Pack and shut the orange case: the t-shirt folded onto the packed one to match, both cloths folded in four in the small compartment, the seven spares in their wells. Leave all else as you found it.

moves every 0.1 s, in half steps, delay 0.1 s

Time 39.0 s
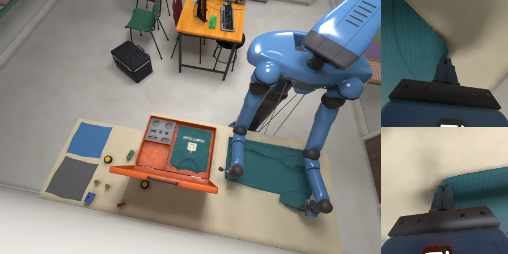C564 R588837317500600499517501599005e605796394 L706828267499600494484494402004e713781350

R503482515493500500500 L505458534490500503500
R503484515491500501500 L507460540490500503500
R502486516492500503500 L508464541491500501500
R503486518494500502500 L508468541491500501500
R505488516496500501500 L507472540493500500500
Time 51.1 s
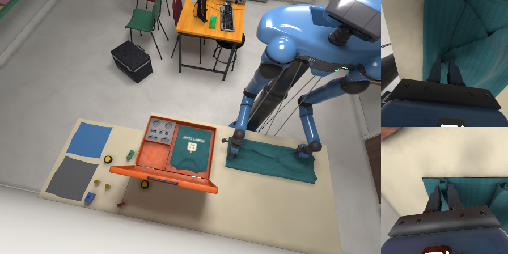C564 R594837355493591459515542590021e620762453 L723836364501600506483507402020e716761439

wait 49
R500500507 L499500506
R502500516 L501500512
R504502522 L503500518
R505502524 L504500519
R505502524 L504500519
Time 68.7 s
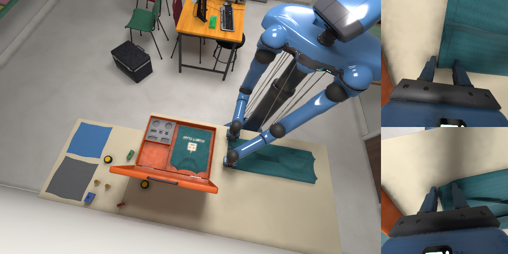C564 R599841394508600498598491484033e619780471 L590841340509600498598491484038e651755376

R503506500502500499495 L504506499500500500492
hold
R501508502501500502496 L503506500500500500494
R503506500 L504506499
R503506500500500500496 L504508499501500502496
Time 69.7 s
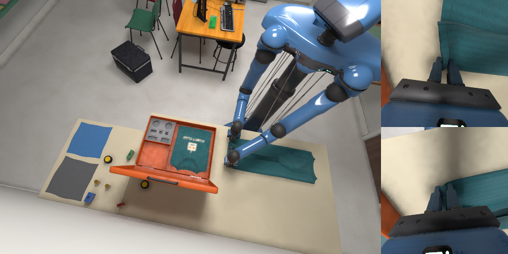C564 R601841394508600498598491484014e619780471 L591841340509600498598491484014e653757376

R503506500502500499493 L504508499501500502493
R506506501502500499493 L507508500501500502493
R507506500 L512510499
R507506500
L507508500
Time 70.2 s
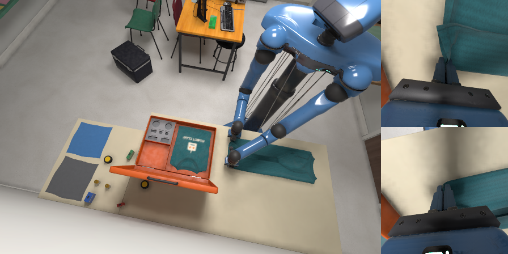C564 R602841394509600498598491484007e619780471 L592841340508600499598492484007e654758377

hold
hold
hold
R503498500 L507502500
R506490501501500502500 L510492500500500500500
R507482500501500502490 L512484499
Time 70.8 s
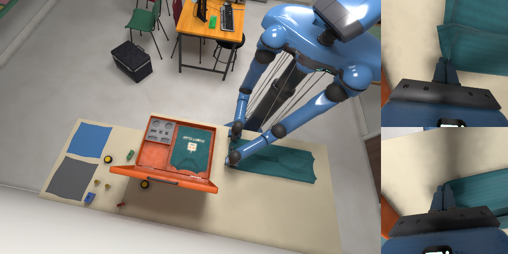C564 R603841394509600499598491484006e619780472 L593841339508600499598492484006e656760377

R509474499500498503500 L512476499500500503500
R512472499501498504500 L513472498
R514470499 L513470498501500502500
R516466498502500503500 L516468498502500503500
R518466497501500504500 L521466495501500504500
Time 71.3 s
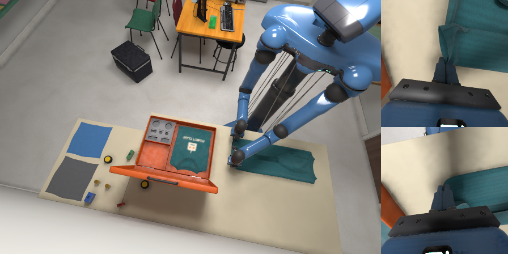C564 R606833394505600499599494485004e618780472 L596833339506600499599494484006e662765379

R524466495498500504500 L525468494499500506500
R529466496495500504500 L528468494499500506500
R531466495492500503500 L532466494499500506500
R535468494492500503500 L537466493499500506500
R540470493492500503500 L540470493496500505500
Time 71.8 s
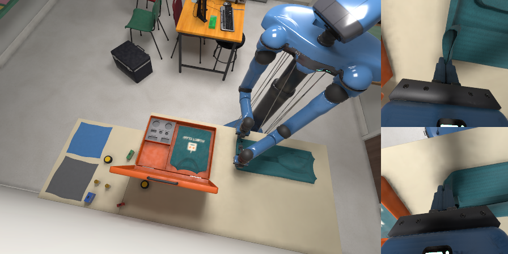C564 R613824392501600495599498485004e618780473 L604824337500600498599500484006e672770382

R540472493491500501500 L539474492496500505500
R539476492491500501500 L539476492499500506500
R539480492494500502500 L539480492498500504500
R537482493494500502500 L536484491498500504500
R532484494494500502500 L532486494500500503500
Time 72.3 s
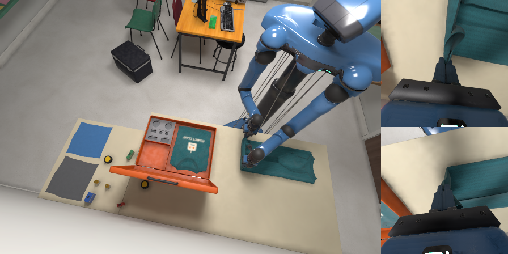C564 R623817390499599489599499485004e617780474 L614817335495600496599504484006e679774385

R529488496496500501500 L528488494500500503500
R526492496496500501500 L525492494498500504500
R522494496 L524494495
R520494498498500501500 L520494498
R512496499498500501500 L510496497
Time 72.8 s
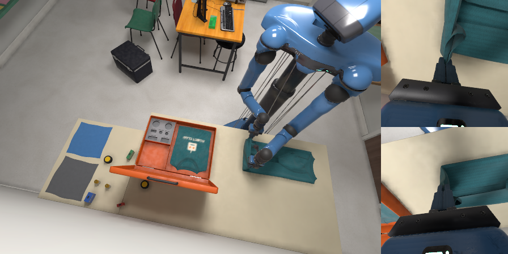C564 R631814389498599484599500485004e616780473 L622814334492600495598507484006e686776387

hold
R500500500
hold
R500498500
R500490500e500490500 L500490500e501492502
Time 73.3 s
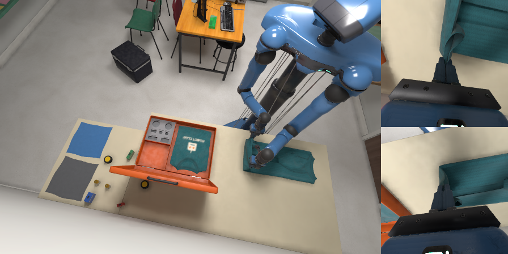C564 R632814389497599483599500484004e616780472 L623814334492600495598507484006e686776387

R500476500e498476501 L500476500e501476502
R500462500e500462500 L500462500e501464502
R501450502e500458500 L501450502e500458500
R501448502e500458497 L501448502e500458500
R500454500e500460500 L500454500e500460500
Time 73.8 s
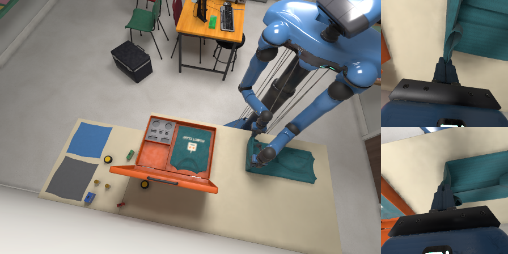C564 R632804389497599483599500485004e616770472 L623804334492600495598507484006e686767387

R500460500e500460500 L500460500e500460500
R500460500e498460501 L500460500e501460502
R500460500e498460501 L500460500e501460502
R500466500e500460503 L500466500e503460500
R500480500e499466506 L500480500e504468502
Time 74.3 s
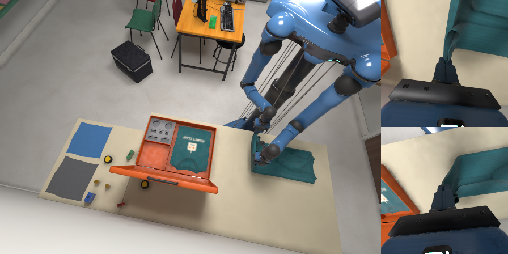C564 R632793389497599483599500485004e616759472 L623793334492600495598507484006e686755387

hold
hold
hold
hold
hold
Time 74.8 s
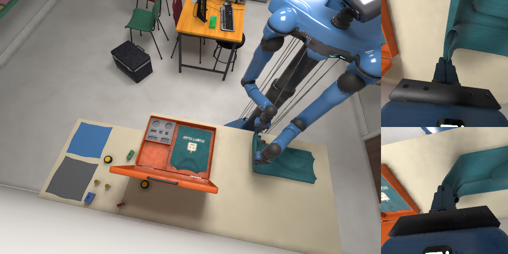C564 R632791389497599483599500485004e616757473 L623792334492600495598507484006e686753387

hold
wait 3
B500501500
B498504500
B496509500
B493514500
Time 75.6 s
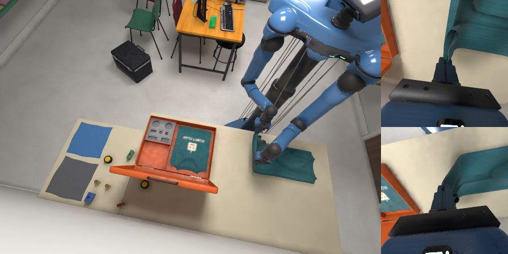C564 R633791389498599483599500485004e616757472 L623792333492600495598507484006e687753387

B491519500
B489524500
B487528500
B485532500
B483536500
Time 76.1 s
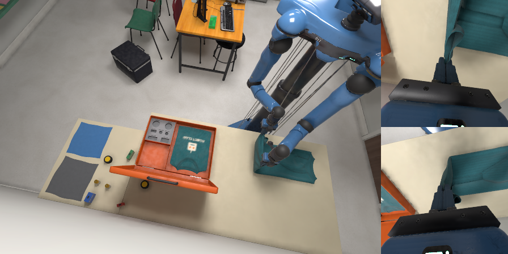C564 R647791386497599483599500485004e633757470 L638792331492600495598507484006e703753385

B482539500
B481541500
B479543500
B478545500
B479546500
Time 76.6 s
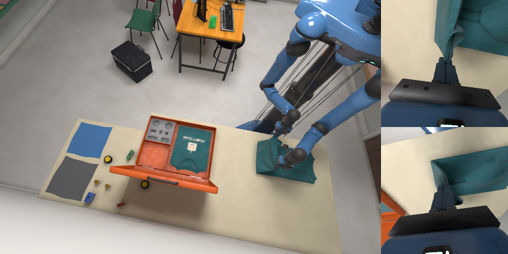C564 R669791383497599483599500485004e653757466 L660792327492600495598507484006e723753381

B479546500
B478546500
B478545500
B480543500
B481541500
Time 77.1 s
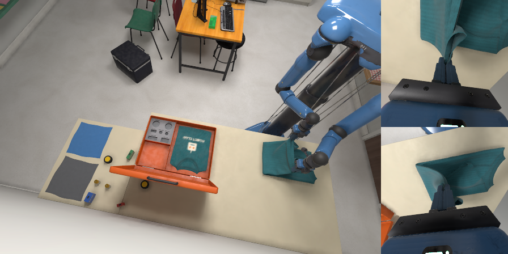C564 R700791378497599483599500485004e685757461 L690792323492600495598507484006e756753376

B482539500
B483536500
B485532500
B487528500
B489524500
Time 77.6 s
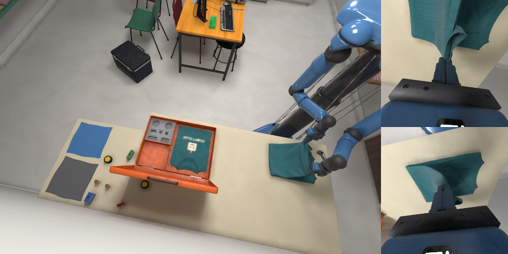C564 R720791374497599483599500485004e703757458 L711792319492600495598507484006e773753373

B491519500
B493514500
B496509500
hold
hold
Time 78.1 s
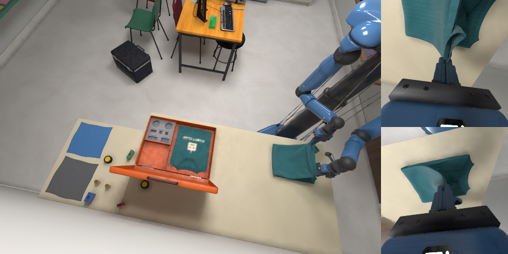C564 R731791373497599483599500485004e714757456 L721792317492600495598507484006e784753371

hold
R498500501
hold
hold
hold
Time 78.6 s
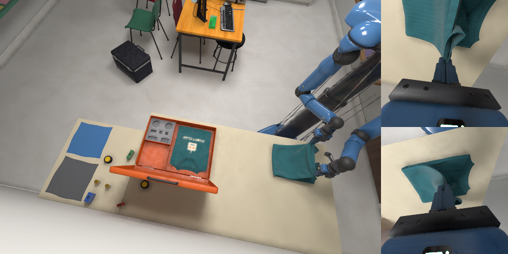C564 R730791373497599483599500484004e713757456 L721792318492600495598507484006e784753371

hold
hold
hold
hold
R504506499 L504506499
